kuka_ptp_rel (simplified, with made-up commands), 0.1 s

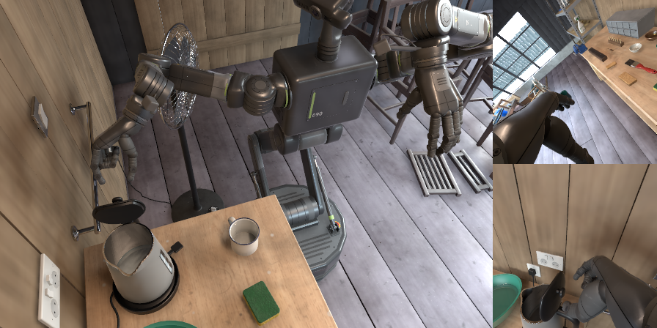R joints 77 121 -43 114 -115 83 -87, 261 -657 341, 54 -16 -82, -2 -98 17, 29, tips 15 16 124, 15 77 125, 6 43 75, -10 40 66, -21 39 60. L joints 137 10 -82 76 94 -101 67, 435 -19 442, 0 0 -100, -100 0 0, 96, tips 15 12 123, 21 -106 124, 4 -106 125, -13 -107 122, -28 -104 102. Torso joints 282. Camera 836 -526 982, -62 19 -76, 32 95 -1

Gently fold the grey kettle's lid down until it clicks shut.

R: PTP_REL {A1 -0.11, A2 -0.34, A3 -1.55, A4 0.06, A5 -0.98, A6 -1.13, A7 0.92}
